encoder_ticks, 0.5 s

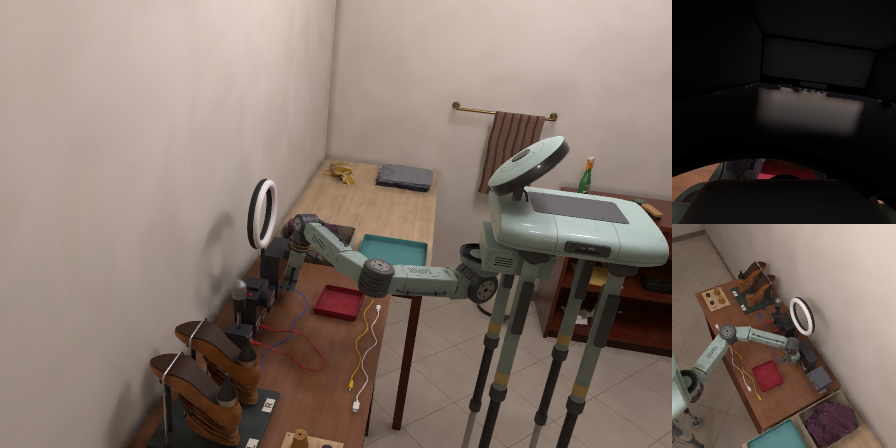R joints -35 99 87 82 -90 -89 -53, 847 -55 858, 18 3 -98, 10 -99 -2, 20. Torso joints 590. Base. Camera 466 1672 1921, 12 -90 -42, -98 -17 8
1644,3175,3038,2986,1028,1041,1443,20,590,0,0,2048

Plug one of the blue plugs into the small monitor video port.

1651,3170,3042,2970,1047,1058,1451,0,590,0,0,2048
